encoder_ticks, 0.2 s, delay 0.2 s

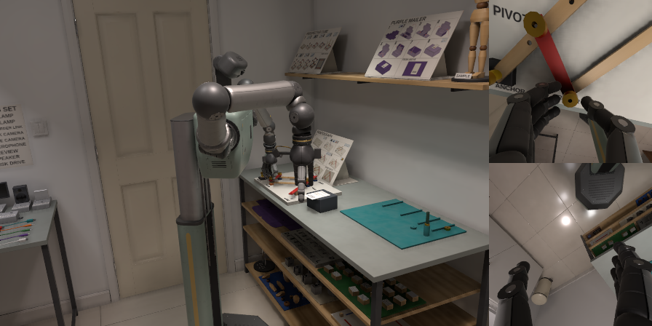R joints 163 60 -142 130 -84 33 55, 378 -346 374, 0 -1 -100, 0 100 -1, 126, tips 0 -75 145, 23 74 147, 0 74 147, -23 74 147. L joints 24 116 -91 97 -24 18 -145, 121 704 75, 0 -1 -100, 68 -73 1, 32, tips 0 26 145, 23 -23 147, 0 -24 147, -23 -23 147. Torso joints 792. Base. Camera 457 -1538 800, -21 94 -27, 98 20 -5
3901,2733,432,3522,1089,2419,2678,126,0,-75,145,23,74,147,0,74,147,-23,74,147,2317,3363,1018,3150,1774,2248,398,32,0,26,145,23,-23,147,0,-24,147,-23,-23,147,792,0,0,2048

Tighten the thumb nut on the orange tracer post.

3900,2734,431,3523,1090,2417,2679,126,0,-75,145,23,74,147,0,74,147,-23,74,147,2410,3363,979,3149,1718,2226,749,32,0,26,145,23,-23,147,0,-24,147,-23,-24,147,793,0,0,2048
